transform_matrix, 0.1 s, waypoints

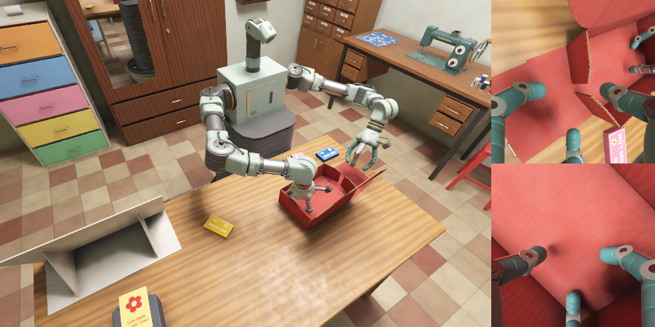R 530 -78 23, -7 25 -96, 27 -93 -26, 66, tips 0 -41 147, 35 21 146, -35 21 146. L 540 182 106, 19 -55 -82, 19 -80 58, 67, tips 0 41 147, 36 -21 147, -36 -21 147. Base. Camera 941 -612 876, -59 37 -71, 53 85 1
right matrix: 0.961 0.268 -0.070 0.530 0.277 -0.927 0.254 -0.078 0.004 -0.264 -0.965 0.023; gripper: 0.066; thumb: 0.000 -0.041 0.147; index: 0.035 0.021 0.146; middle: -0.035 0.021 0.146
left matrix: 0.963 0.188 0.192 0.540 0.264 -0.796 -0.545 0.182 0.050 0.576 -0.816 0.106; gripper: 0.067; thumb: 0.000 0.041 0.147; index: 0.036 -0.021 0.147; middle: -0.036 -0.021 0.147
base: 0.000 0.000 0.000

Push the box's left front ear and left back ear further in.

right matrix: 0.960 0.271 -0.071 0.530 0.280 -0.922 0.268 -0.079 0.007 -0.278 -0.961 0.009; gripper: 0.077; index: 0.041 0.026 0.148; middle: -0.039 0.030 0.149
left matrix: 0.864 0.454 0.217 0.541 0.450 -0.502 -0.739 0.102 -0.226 0.736 -0.638 0.073; thumb: 0.000 0.041 0.146; middle: -0.037 -0.021 0.147
base: 0.000 0.000 0.001
